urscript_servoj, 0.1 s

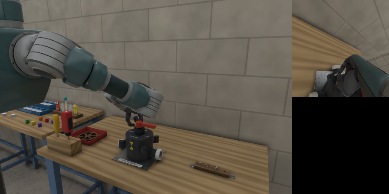R joints 56 26 -79 92 20 -96 93, 571 -83 122, -2 -13 -99, 86 -51 4, 0, tips 18 35 107, 19 55 109, 6 44 67, -10 41 60, -22 40 55. Torso joints 840. Base. Camera -272 -641 538, 84 49 -24, 50 -86 -1
servoj([0.9732, 0.4517, -1.3861, 1.6071, 0.3525, -1.6715, 1.6155])
rq_move(255)
set_thumb([0.018, 0.035, 0.107])
set_index([0.019, 0.055, 0.109])
set_middle([0.006, 0.044, 0.067])
set_ring([-0.010, 0.041, 0.060])
set_little([-0.022, 0.040, 0.055])
set_torso([0.840])
set_base([0.000, 0.000, 0.0000])

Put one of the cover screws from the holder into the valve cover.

servoj([0.9589, 0.4598, -1.3954, 1.6190, 0.3173, -1.6569, 1.6422])
set_thumb([0.018, 0.037, 0.105])
set_index([0.019, 0.052, 0.107])
set_middle([0.006, 0.044, 0.068])
set_little([-0.021, 0.040, 0.054])
set_base([0.000, 0.000, 0.0001])
